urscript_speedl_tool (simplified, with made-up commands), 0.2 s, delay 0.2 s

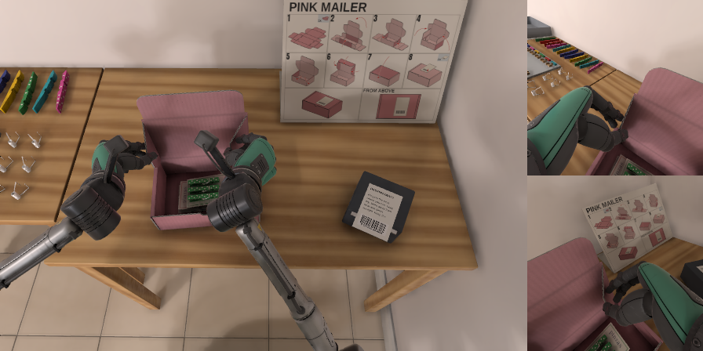R -56 598 394, -45 69 56, 78 1 62, 11, tips 19 33 125, 26 64 128, 6 54 124, -10 41 57, -22 42 51. L -241 600 387, 44 69 57, 79 0 -61, 11, tips 19 -29 125, 23 -58 128, 7 -53 124, -10 -42 56, -22 -41 51. Base. Camera 781, 0 87 49, 100 0 0

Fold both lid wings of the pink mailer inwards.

right: speedl(in_tool([-0.055, 0.105, -0.056, 0.54, 0.20, -0.41]), a=5)
right: rq_move(108)
right: set_thumb([-0.004, -0.051, -0.001])
right: set_index([-0.008, 0.080, -0.013])
right: set_middle([0.000, 0.059, 0.003])
right: set_ring([0.000, 0.001, 0.020])
right: set_little([0.004, -0.007, 0.015])
left: speedl(in_tool([-0.061, -0.097, -0.057, -0.51, 0.20, 0.33]), a=5)
left: rq_move(90)
left: set_thumb([0.002, 0.050, 0.004])
left: set_index([-0.009, -0.097, -0.019])
left: set_middle([0.000, -0.062, 0.003])
left: set_ring([0.000, 0.000, 0.000])
left: set_little([0.000, 0.000, 0.000])
set_base([0.000, 0.000, 0.00])
